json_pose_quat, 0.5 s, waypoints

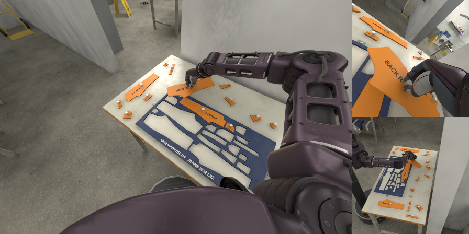R 591 -155 885, 0 0 -100, 91 42 0, 6, tips 13 28 105, 20 46 105, 5 47 106, -8 34 52, -17 32 48. Base. Camera 120 -12 1347, 53 -7 -85, -14 -99 0
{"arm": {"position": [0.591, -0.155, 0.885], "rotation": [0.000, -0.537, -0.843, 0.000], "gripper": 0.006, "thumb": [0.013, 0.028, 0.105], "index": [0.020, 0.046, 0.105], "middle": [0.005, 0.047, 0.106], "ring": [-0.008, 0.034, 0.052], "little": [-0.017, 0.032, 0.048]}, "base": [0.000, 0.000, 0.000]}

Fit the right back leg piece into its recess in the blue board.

{"arm": {"position": [0.553, -0.133, 0.885], "rotation": [0.001, -0.272, -0.962, -0.001], "gripper": 0.000, "thumb": [0.013, 0.033, 0.103], "index": [0.019, 0.045, 0.104], "middle": [0.005, 0.043, 0.104]}}
